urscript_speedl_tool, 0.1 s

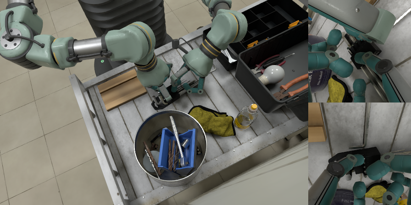R -44 610 340, 19 98 0, 98 -19 -5, 10, tips 0 0 147, 17 10 108, -17 9 108. L -3 607 338, -65 65 -40, -27 29 92, 10, tips 0 -1 146, 16 -10 108, -16 -10 109. Base. Camera 643, -11 90 43, 99 12 0

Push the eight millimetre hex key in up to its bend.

speedl(in_tool([0.001, -0.013, -0.054, 0.00, 0.00, 0.00]), a=5) # right
rq_move(237) # right
set_thumb([0.000, 0.000, 0.000]) # right
set_index([0.000, 0.000, 0.000]) # right
set_middle([0.000, 0.000, 0.000]) # right
speedl(in_tool([0.000, 0.000, 0.000, 0.00, 0.00, 0.00]), a=5) # left
rq_move(215) # left
set_thumb([0.000, 0.000, 0.000]) # left
set_index([0.000, 0.000, 0.000]) # left
set_middle([0.000, 0.000, 0.000]) # left
set_base([0.000, 0.000, 0.00])
